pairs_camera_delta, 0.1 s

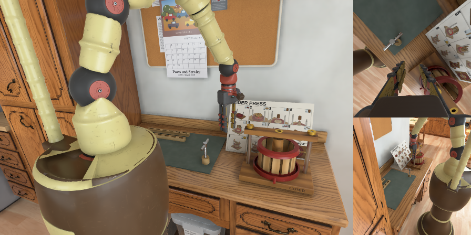R 246 39 1034, 9 92 39, 88 -25 40, 42. Base. Camera 699, -9 -92 -39

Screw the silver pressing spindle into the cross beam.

position x=-17 y=+7 z=+10 rotation rx=+0.8 ry=+8.7 rz=+3.8 | base forward=+0 left=+0 turn_left=+0.0
